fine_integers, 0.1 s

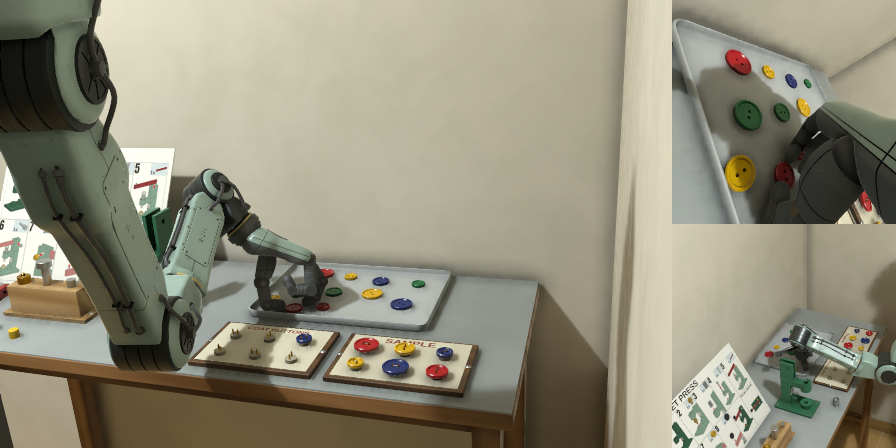R 571 173 4, -14 -20 -97, 80 -60 1, 16, tips 22 32 129, 23 81 131, 8 53 90, -13 48 80. Base. Camera -280 -696 568, 71 63 -32, 64 -76 -7
57089,17342,423,26917,13413,-3247,1554,2236,3219,12877,2283,8113,13062,805,5253,8956,-1334,4831,7973,0,0,0

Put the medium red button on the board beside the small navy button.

57031,17384,279,26918,13435,-3293,1152,2234,3463,12877,2334,7705,13077,807,5261,8895,-1343,4837,7915,10,0,2
